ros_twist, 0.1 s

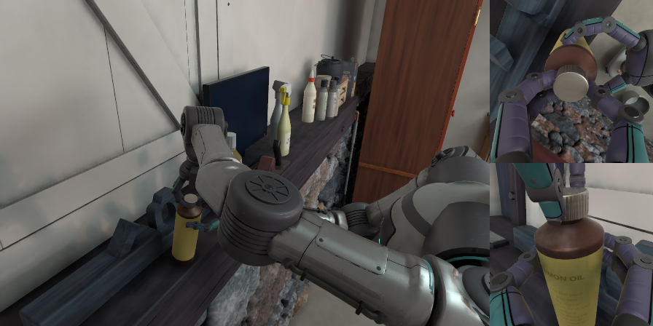R 478 49 136, 77 63 11, 60 -77 22, 43, tips 0 -28 96, 8 27 96, -8 26 96. L 468 56 175, 26 -7 -96, -85 -50 -19, 18, tips 0 15 95, 8 -16 97, -8 -12 96. Camera 119 489 509, 43 -80 -42, -88 -47 1

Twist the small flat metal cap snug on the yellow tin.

right_twist: {linear: {x: 0.000, y: 0.000, z: 0.000}, angular: {x: 0.00, y: 0.00, z: 0.00}}
right_gripper: {position: 0.028}
right_thumb: {thumb_x: 0.000, thumb_y: 0.000, thumb_z: 0.000}
right_index: {index_x: 0.000, index_y: 0.000, index_z: 0.000}
right_middle: {middle_x: 0.000, middle_y: 0.000, middle_z: 0.000}
left_twist: {linear: {x: 0.000, y: 0.000, z: 0.000}, angular: {x: 0.02, y: 0.00, z: -0.09}}
left_gripper: {position: 0.003}
left_thumb: {thumb_x: 0.000, thumb_y: 0.000, thumb_z: 0.000}
left_index: {index_x: 0.000, index_y: 0.000, index_z: 0.000}
left_middle: {middle_x: 0.000, middle_y: 0.000, middle_z: 0.000}
